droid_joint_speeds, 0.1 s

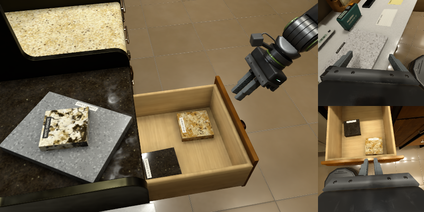R joints -50 63 117 -150 24 30, 251 -486 157, 56 0 -83, 0 -100 0, 16. L joints 14 34 86 73 -66 105, 580 306 221, 51 -59 -62, -86 -42 -30, 110. Torso joints 828. Camera 545 -20 683, -10 -65 -75, -99 17 -2

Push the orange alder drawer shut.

[0.29, -0.74, -0.56, 0.95, -0.08, -1.66, 0.85, 0.01, -0.01, -0.02, -0.01, 0.00, -0.01, 0.00, 0.000]
